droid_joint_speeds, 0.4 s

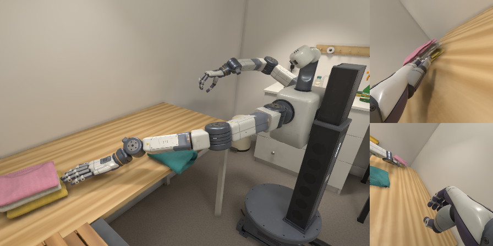R joints 115 4 -89 89 -97 33 -146, 482 261 987, 19 44 -88, 34 81 48, 27, tips 15 26 124, 21 67 125, 4 68 126, -12 68 122, -27 70 109. L joints 94 87 -109 39 57 -29 52, 372 978 757, 14 40 -91, -29 -86 -42, 30, tips 55 -104 74, 27 -143 97, 4 -154 102, -17 -145 97, -40 -122 86. Torso joints 439. Base. Camera -340 1115 1315, 69 -59 -42, -65 -76 1

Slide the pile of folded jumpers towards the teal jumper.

[0.00, 0.00, 0.00, 0.00, 0.00, 0.00, 0.00, 0.72, 0.000, 0.000, 0.000, 0.000, 0.000, 0.000, 0.000, 0.000, 0.000, 0.000, 0.000, 0.000, 0.000, 0.000, 0.000, -0.11, -0.15, -0.02, -0.30, 0.36, 0.11, -0.26, 0.69, 0.000, 0.000, 0.000, 0.000, 0.000, 0.000, 0.002, 0.001, 0.001, 0.000, 0.000, 0.000, 0.000, 0.000, 0.000, 0.000, 0.000, 0.000, 0.000]
